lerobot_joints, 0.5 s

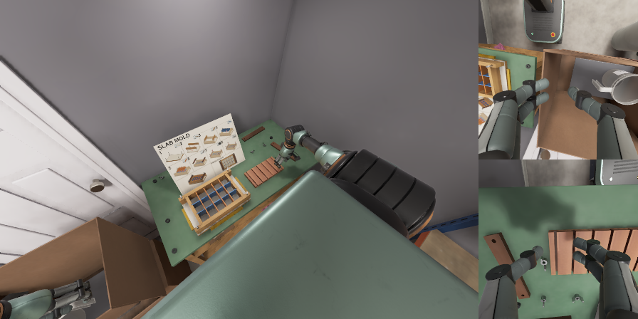R joints -1 48 66 53 -73 -107, 371 -589 924, 1 3 -100, 4 100 3, 45, tips 0 -31 146, 12 30 147, -12 30 147. L joints -9 57 134 65 -101 -51, 337 310 1141, 0 -13 -99, -2 99 -13, 28, tips 0 23 145, 12 -22 146, -12 -22 146. Torso joints 934. Base. Camera 109 -47 1687, 46 -38 -80, -63 -77 0
{"right_j1.pos": -1.2, "right_j2.pos": 48.4, "right_j3.pos": 65.6, "right_j4.pos": 53.4, "right_j5.pos": -73.1, "right_j6.pos": -106.8, "right_grip.pos": 35, "right_thumb_x.pos": 0.0, "right_thumb_y.pos": -31.5, "right_thumb_z.pos": 145.6, "right_index_x.pos": 11.5, "right_index_y.pos": 30.4, "right_index_z.pos": 146.6, "right_middle_x.pos": -11.5, "right_middle_y.pos": 30.3, "right_middle_z.pos": 146.9, "left_j1.pos": -8.6, "left_j2.pos": 56.7, "left_j3.pos": 133.7, "left_j4.pos": 65.3, "left_j5.pos": -100.9, "left_j6.pos": -50.7, "left_grip.pos": 22, "left_thumb_x.pos": 0.0, "left_thumb_y.pos": 23.2, "left_thumb_z.pos": 145.1, "left_index_x.pos": 11.5, "left_index_y.pos": -21.7, "left_index_z.pos": 146.2, "left_middle_x.pos": -11.5, "left_middle_y.pos": -21.7, "left_middle_z.pos": 146.1, "t1.pos": 933.7, "forward.pos": 0.0, "left.pos": 0.0, "turn_left.pos": 0.0}

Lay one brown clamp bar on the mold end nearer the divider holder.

{"right_j1.pos": 1.2, "right_j2.pos": 49.3, "right_j3.pos": 58.9, "right_j4.pos": 54.3, "right_j5.pos": -71.5, "right_j6.pos": -112.2, "right_grip.pos": 36, "right_thumb_x.pos": 0.0, "right_thumb_y.pos": -30.9, "right_thumb_z.pos": 145.5, "right_index_x.pos": 11.5, "right_index_y.pos": 29.9, "right_index_z.pos": 146.5, "right_middle_x.pos": -11.5, "right_middle_y.pos": 30.4, "right_middle_z.pos": 146.8, "left_j1.pos": -8.6, "left_j2.pos": 56.6, "left_j3.pos": 133.7, "left_j4.pos": 65.3, "left_j5.pos": -100.9, "left_j6.pos": -50.7, "left_grip.pos": 22, "left_thumb_x.pos": 0.0, "left_thumb_y.pos": 23.3, "left_thumb_z.pos": 145.1, "left_index_x.pos": 11.5, "left_index_y.pos": -21.8, "left_index_z.pos": 146.1, "left_middle_x.pos": -11.5, "left_middle_y.pos": -21.8, "left_middle_z.pos": 146.1, "t1.pos": 933.7, "forward.pos": 0.1, "left.pos": -0.1, "turn_left.pos": 0.0}
